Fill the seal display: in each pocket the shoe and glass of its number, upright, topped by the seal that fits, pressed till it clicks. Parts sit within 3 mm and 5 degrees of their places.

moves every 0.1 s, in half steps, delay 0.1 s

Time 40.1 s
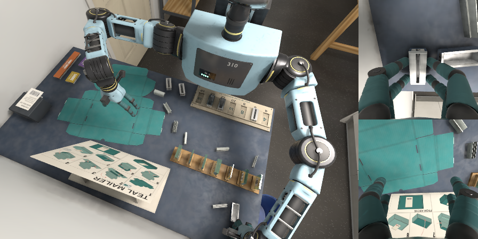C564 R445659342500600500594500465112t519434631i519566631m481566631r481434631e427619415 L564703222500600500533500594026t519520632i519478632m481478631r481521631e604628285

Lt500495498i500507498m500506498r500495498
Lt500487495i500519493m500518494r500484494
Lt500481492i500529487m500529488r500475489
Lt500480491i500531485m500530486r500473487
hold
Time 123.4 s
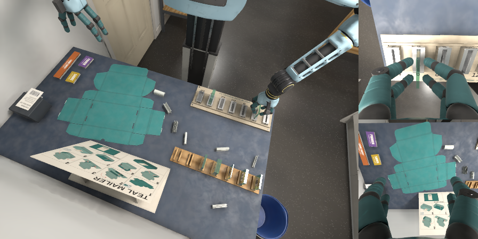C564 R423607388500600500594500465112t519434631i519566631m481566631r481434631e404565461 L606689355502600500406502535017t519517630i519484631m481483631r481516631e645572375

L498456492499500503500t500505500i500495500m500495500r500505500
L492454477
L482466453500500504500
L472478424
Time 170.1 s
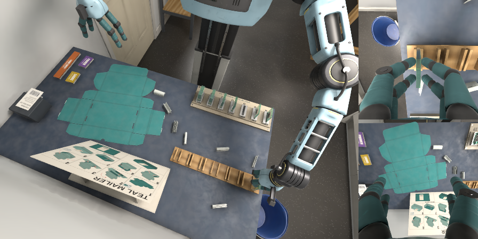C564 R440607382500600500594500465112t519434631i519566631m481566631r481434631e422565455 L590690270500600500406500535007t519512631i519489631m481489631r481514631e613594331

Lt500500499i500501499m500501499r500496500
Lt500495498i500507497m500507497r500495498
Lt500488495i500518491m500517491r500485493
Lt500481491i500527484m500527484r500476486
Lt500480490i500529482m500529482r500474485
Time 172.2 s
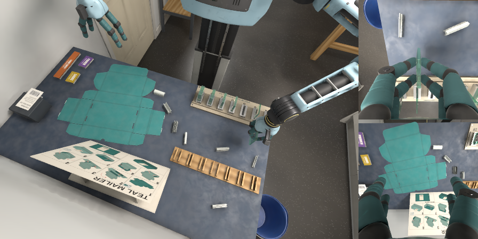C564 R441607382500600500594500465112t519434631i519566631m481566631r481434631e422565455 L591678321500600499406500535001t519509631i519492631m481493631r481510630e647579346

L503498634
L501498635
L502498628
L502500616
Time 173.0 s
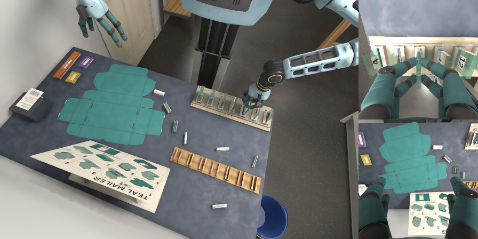C564 R441607382500600500594500465112t519434631i519566631m481566631r481434631e422565455 L592680359500600500406500535001t519509631i519492631m481493631r481510630e655580355

hold
hold
hold
L502506499503502498500
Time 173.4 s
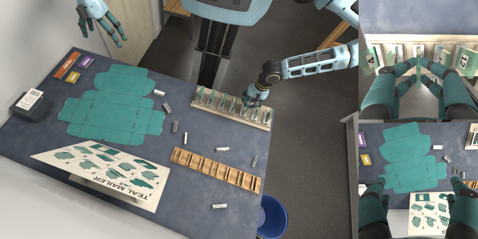C564 R441607382500600500594500465112t519434631i519566631m481566631r481434631e422565455 L592681360500600500406500535001t519509631i519492631m481493631r481510630e654582355

L501514497507502496500e485506481
L500516496507502496500
L498514497505502497500
L498508497
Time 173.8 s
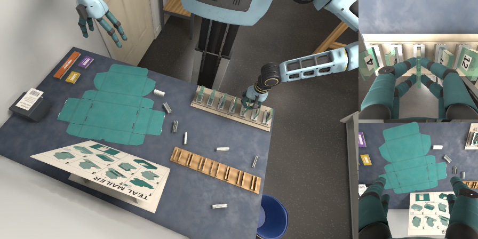C564 R441607382500600500594500465112t519434631i519566631m481566631r481434631e422565455 L592683360502600503407501536001t519509631i519492631m481493631r481510630e652583353

L499506498
L501508502495500503500
L504512507490500503500
L505520509490500503500
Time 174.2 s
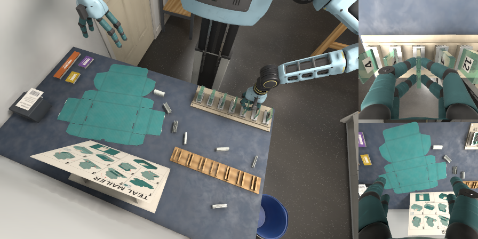C564 R441607382500600500594500465112t519434631i519566631m481566631r481434631e422565455 L592685359502600503407501536001t519509631i519492631m481493631r481510630e651583352

L504522507
L502518503
hold
hold
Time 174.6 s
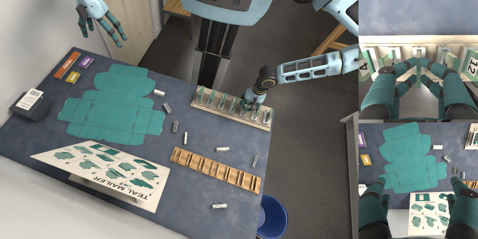C564 R440607382500600500594500465112t519434631i519566631m481566631r481434631e422565455 L592688360501600500407501536001t519509630i519492631m481493631r481510630e650585352

L501502502
hold
Lt500487494i500523488m500521489r500480490
Lt500495498i500508497m500508497r500493497
Lt500501500i500499500m500499500r500501500
Lt500503500i500497500m500497500r500503500
Lt500505500i500495500m500495500r500505500
Lt500507500i500491499m500491499r500507500
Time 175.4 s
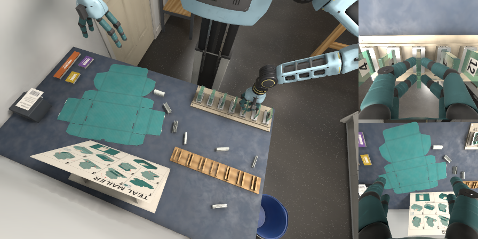C564 R440607382500600500594500465112t519434631i519566631m481566631r481434631e422565455 L592688360501600499407501536006t519512631i519490632m481490631r481513631e650585352

Lt500505500i500493499
Lm500495499r500502500
L501496502i500499500m500498500
L500480500
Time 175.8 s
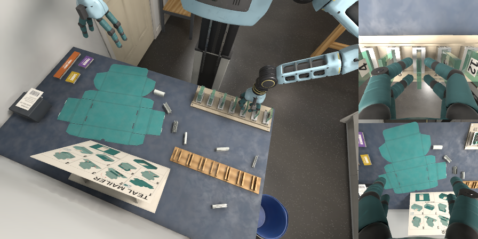C564 R441607382500600500594500465112t519434631i519566631m481566631r481434631e422565455 L592689360501600500407501536019t519518631i519482631m481483631r481519631e650585352

L498462497t500507500i500493500m500493500r500506500
L488452484501508502500t500508500m500492500r500507500
L480458470501518502500
L470470452501530502500i500497500
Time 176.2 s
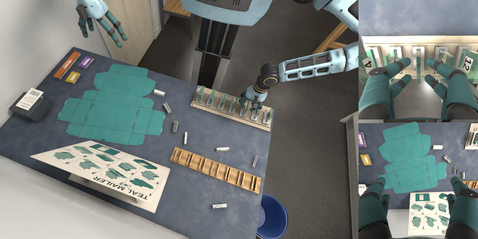C564 R441607382500600500594500465112t519434631i519566631m481566631r481434631e422565455 L592684359501600500407501537029t519523631i519478631m481478631r481522631e652583353

L464484442500538500500
L461498440500544500500
L460506438500546500500e458504455
L461512440498546501500
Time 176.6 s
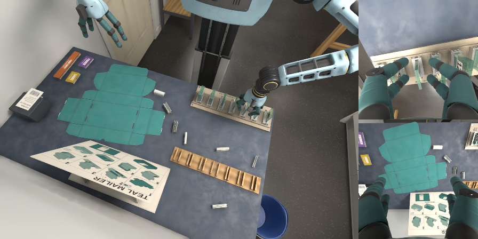C564 R440607382500600500594500465112t519434631i519566631m481566631r481434631e422565455 L586680350500600500417500555034t519526631i519475631m481474631r481525631e649582349

L461514440498544501500
L461516440498544501500
L461518440500544500500
L461518440498546501500
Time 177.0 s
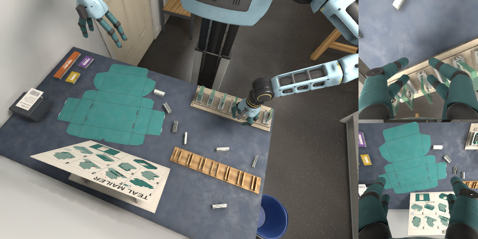C564 R441607382500600500594500465112t519434631i519566631m481566631r481434631e422565455 L578683338500600500437500578034t519526631i519475631m481474631r481525631e639584340

L462518439498546501500
L462516439498544501500
L461516440498544501500
L462516441500544500500
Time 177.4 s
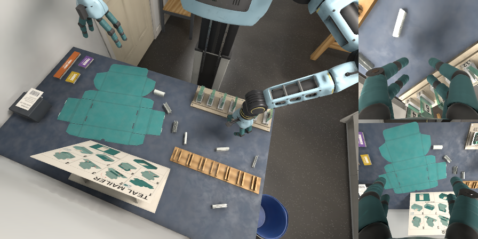C564 R440607382500600500594500465112t519434631i519566631m481566631r481434631e422565455 L571686327500600500460500592034t519526631i519475631m481474631r481525631e630585335

L461518440500546500500
L459518436498544501500e440506477
L459522436498538501500
L466526445498526501500
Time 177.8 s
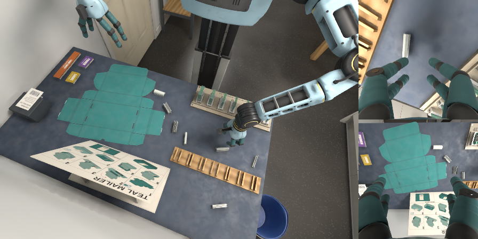C564 R440607382500600500594500465112t519434631i519566631m481566631r481434631e422565455 L564690316500600500486500599034t519526631i519475631m481474631r481525631e620587331

L475530461498514501500
L488522479498506501500
L496512493
hold
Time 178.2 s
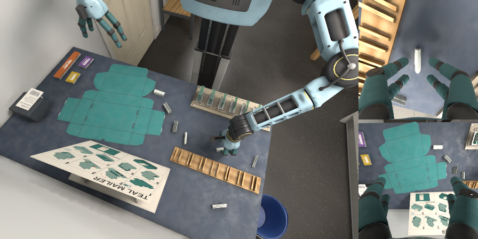C564 R440607382500600500594500465112t519434631i519566631m481566631r481434631e422565455 L559694310500600500495500600034t519526631i519475631m481474631r481525631e614590330

hold
hold
hold
hold
L501512502t500498500i500504500m500503500r500497500
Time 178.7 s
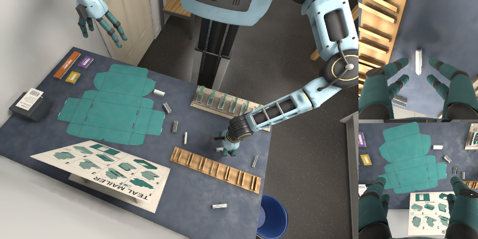C564 R440607382500600500594500465112t519434631i519566631m481566631r481434631e422565455 L559695309500600500495500600034t519526631i519475631m481474631r481525631e614590330

L502524503t500491498i500514496m500514497r500486497
L502540503500498500500t500496499i500506499m500506499r500494499
L503546505t500489497i500516495m500516495r500484495
L500542504t500503502i500494502m500495502r500506502
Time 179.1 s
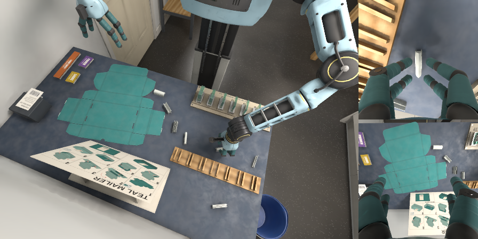C564 R440607382500600500594500465112t519434631i519566631m481566631r481434631e422565455 L559698310500600500495500600020t519520630i519483629m481482629r481517629e613592330

L502534503t500504502i500492502
L501520502
hold
hold
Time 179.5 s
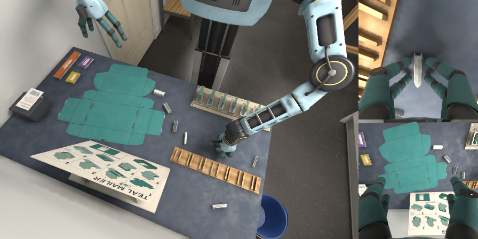C564 R440607382500600500594500465112t519434631i519566631m481566631r481434631e422565455 L559705310500600500494500600027t519522631i519479631m481479631r481521631e610596332

Lt500495500i500504500m500505500r500495500
hold
Lt500495500m500506500r500494500
Lt500495500i500504500m500505500r500495500
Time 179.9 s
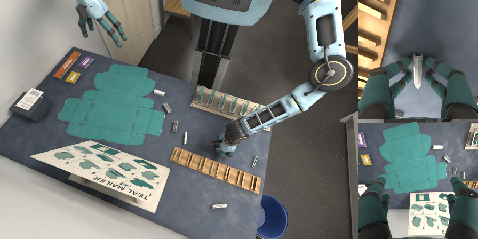C564 R440607382500600500594500465112t519434631i519566631m481566631r481434631e422565455 L559705310500600500494500600023t519519631i519480631m481481631r481519631e610596332

L501500502t500495500i500504501m500505500r500495500
Lt500495500i500504501m500505500r500495500
Lt500495500i500505500m500505500r500495500
Lt500499499i500502499m500502499r500498499
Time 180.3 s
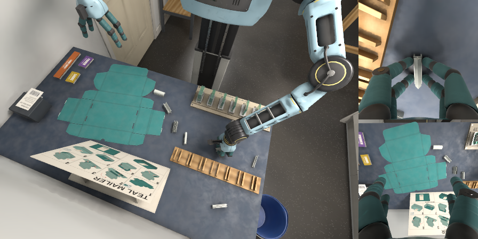C564 R440607382500600500594500465112t519434631i519566631m481566631r481434631e422565455 L559705310500600500494500600013t519514631i519484631m481486632r481514631e610596332

Lt500489495i500517492m500518492r500483492
Lt500480489i500531482m500532481r500469482
L501496502t500474484i500539473m500540471r500461472
L502478503i500538474m500539472r500462473
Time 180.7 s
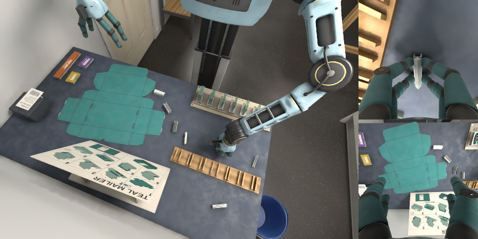C564 R440607382500600500594500465112t519434631i519566631m481566631r481434631e422565455 L559705310500600500494500600009t519511630i519486630m481487631r481512631e609596332

L505458509500498500500
L511446524500490500500t500476486
L516446544501480502500
L522454559501468502500
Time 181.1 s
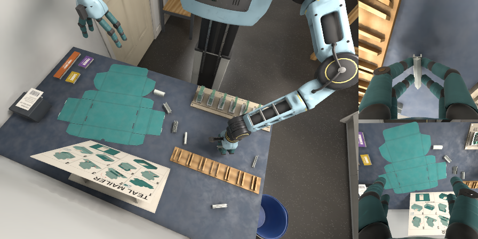C564 R440607382500600500594500465112t519434631i519566631m481566631r481434631e422565455 L560698312500600500491500600008t519511630i519486630m481487631r481512631e613593331

L524460567500460500500
L526464570502456499500
L525466571502454499500
L524466569502454499500
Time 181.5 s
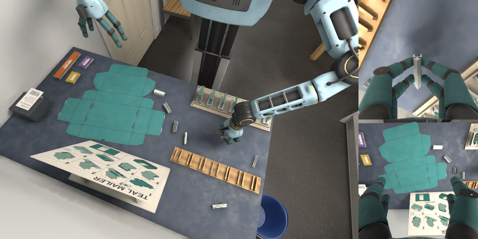C564 R440607382500600500594500465112t519434631i519566631m481566631r481434631e422565455 L564691323500600499469501595008t519511630i519486630m481487631r481512631e622589332

L524466569502454499500e538490515
L524466569502454499500e538488515
L525466571501454502500
L525468571500454500500
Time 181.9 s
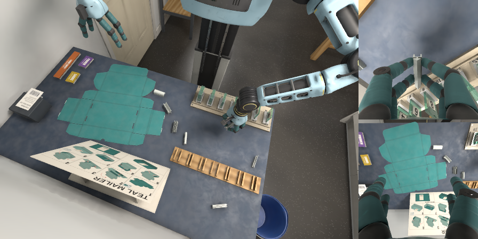C564 R440607382500600500594500465112t519434631i519566631m481566631r481434631e422565455 L568685335500600500444500583008t519511630i519486630m481487631r481512631e630587335

L525468571500456500500
L525470568502456499500
L525472568502456499500
L524478569503454501500
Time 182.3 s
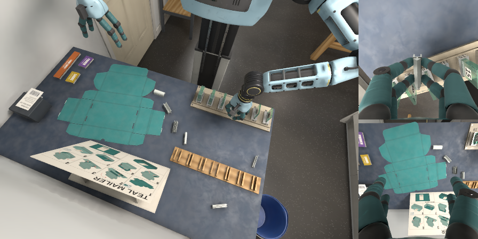C564 R440607382500600500594500465112t519434631i519566631m481566631r481434631e422565455 L572680346499600499424500565008t519511630i519486630m481487631r481512631e637586339

L524484569502456499500
L526490573502458499500
L526494573500464500500
L520506560500474500500
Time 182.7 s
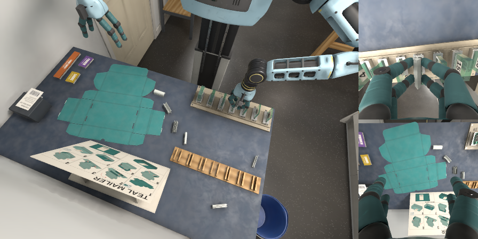C564 R440607382500600500594500465112t519434631i519566631m481566631r481434631e422565455 L576677358500600500410500543008t519511630i519486630m481487631r481512631e642587343

L515518542
L508518523
hold
hold
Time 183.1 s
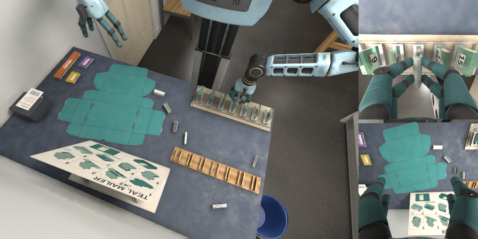C564 R440607382500600500594500465112t519434631i519566631m481566631r481434631e422565455 L578679365500600500406500535008t519511630i519486630m481487631r481512631e643590346

Lt500477487m500539471
hold
L501502502
L498508501499502498500
L498516501500504496500e480508486
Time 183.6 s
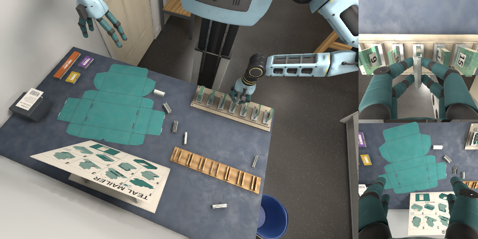C564 R440607382500600500594500465112t519434631i519566631m481566631r481434631e422565455 L578680365500600500406500535008t519511630i519486630m481488631r481512631e643590346

L498518501
L500518500
L501516502
L501516502
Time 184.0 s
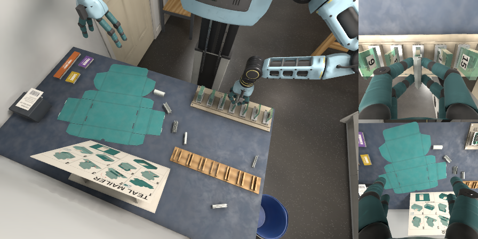C564 R440607382500600500594500465112t519434631i519566631m481566631r481434631e422565455 L578683365502600500407502537008t519511630i519486630m481488631r481512631e641591344

L501512502
hold
hold
hold
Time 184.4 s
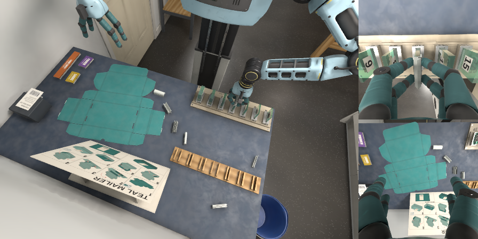C564 R440607382500600500594500465112t519434631i519566631m481566631r481434631e422565455 L578685365502600500407502537008t519511630i519486630m481488631r481512631e640592344

L503506501
L504510502
L504516502
L504520502
L504524502t500476486m500538473
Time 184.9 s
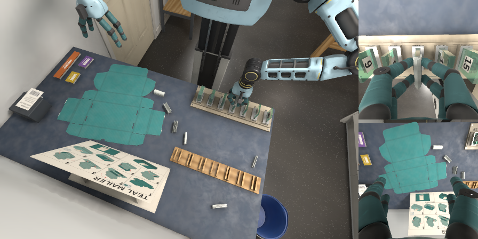C564 R440607382500600500594500465112t519434631i519566631m481566631r481434631e422565455 L578685365502600500407502537008t519511630i519486630m481488631r481512630e640592344

L505526501
L505526501
hold
L505526501500500500500
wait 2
L506516499
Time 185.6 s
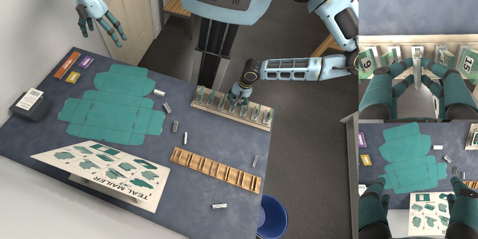C564 R440607382500600500594500465112t519434631i519566631m481566631r481434631e422565455 L577686365502600499407502537008t519510629i519486630m481487631r481511630e639593344

L508508498
L505506497
L505502497t500481491i500530483m500531482r500471483
Lt500493497i500511495m500511495r500489495
Lt500501500i500499500m500499500r500501500
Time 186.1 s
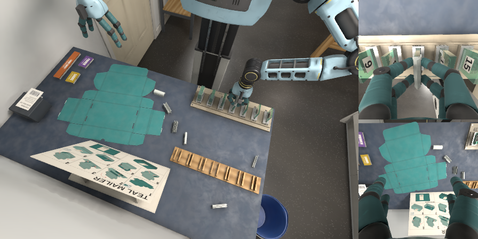C564 R440607382500600500594500465112t519434631i519566631m481566631r481434631e422565455 L578685365502600500407502537008t519510629i519486630m481487631r481511630e640593344

Lt500503500i500497500m500497500r500503500
Lt500505500i500496500m500496500r500505500
Lt500507500i500494500m500494500r500507500
Lt500507501r500507500
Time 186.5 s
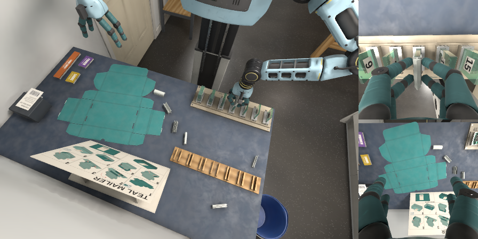C564 R440607382500600500594500465112t519434631i519566631m481566631r481434631e422565455 L578685365502600500407502537015t519514630i519483631m481484631r481515630e640593344

Li500498500r500504500
L501496502
L501478502
L498458501t500505500i500496500m500495500r500505500
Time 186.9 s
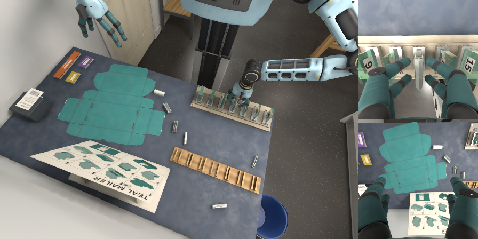C564 R440607382500600500594500465112t519434631i519566631m481566631r481434631e422565455 L578685365502600500407502537026t519521631i519479631m481479631r481521630e640593344

L493446500499500503500
L481446495500500504500
L456462484500498504500
L429480476501494502500e442512459
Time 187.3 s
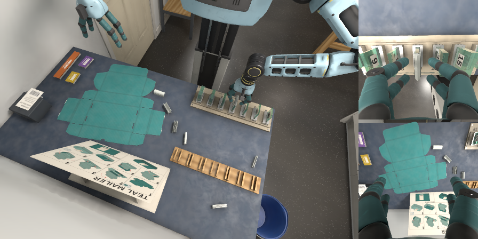C564 R440607382500600500594500465112t519434631i519566631m481566631r481434631e422565455 L577678364501600499407501537033t519525631i519475631m481475631r481525631e642589345

L402500466500492500500e410528448
L385514460500490500500e392534449
L378522457500490500500
L377528458501490502500
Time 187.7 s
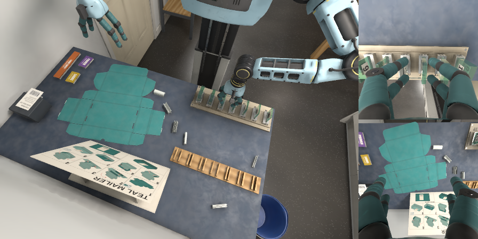C564 R440607382500600500594500465112t519434631i519566631m481566631r481434631e422565455 L562676359500600500406500533034t519526631i519475631m481474631r481526631e629593337

L378530460499490503500
L378530460499490503500
L379530459499490503500
L379532459499490503500
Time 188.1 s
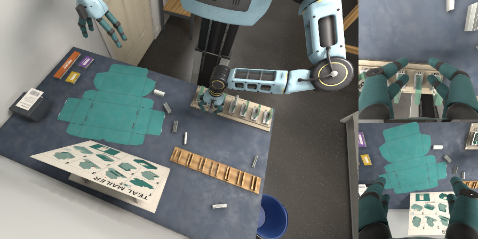C564 R440607382500600500594500465112t519434631i519566631m481566631r481434631e422565455 L538682351501600501404501527034t519526631i519475631m481474631r481526631e604601333

L378532457499490503500
L378532457498490504500
L387530459497490502500
L398530464
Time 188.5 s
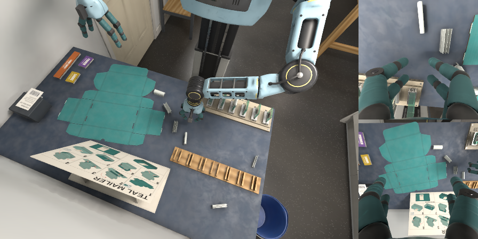C564 R440607382500600500594500465112t519434631i519566631m481566631r481434631e422565455 L519687344501600501402500522034t519526631i519475631m481474631r481526631e589604336

L422532473
L450534480498498504500
L478526490
L494514494
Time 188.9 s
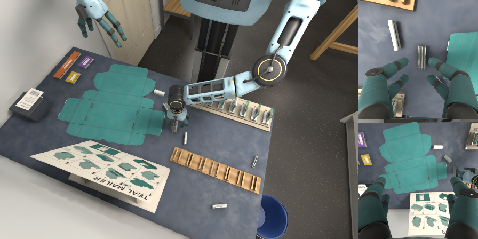C564 R440607382500600500594500465112t519434631i519566631m481566631r481434631e422565455 L503693339501600501402501519034t519526631i519475631m481474631r481526631e573606342

hold
hold
hold
hold
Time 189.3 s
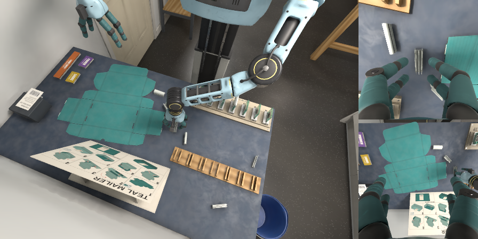C564 R440607382500600500594500465112t519434631i519566631m481566631r481434631e422565455 L502694338500600500402500518034t519526631i519475631m481474631r481526631e572607344

hold
hold
L504500500
hold
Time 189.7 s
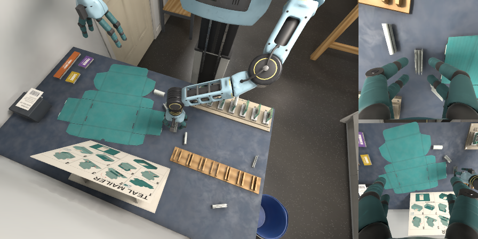C564 R440607382500600500594500465112t519434631i519566631m481566631r481434631e422565455 L502694338500600500402500518034t519526631i519475631m481474631r481526631e572607344

hold
hold
L502510503
L502524503500498500500
L502538503
